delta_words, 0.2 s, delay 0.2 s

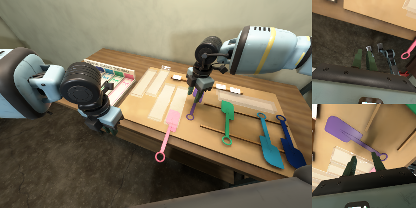R 172 373 373, 1 100 0, 34 0 -94, 45. L -156 365 194, 0 100 -1, 94 -1 -35, 14. Base. Head -8 49. Camera 444, 0 75 66, 100 0 0

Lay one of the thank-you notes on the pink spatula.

R right 58 down 3 away 79 cw 21 tipleft 1 open 7 L right 0 B500500500
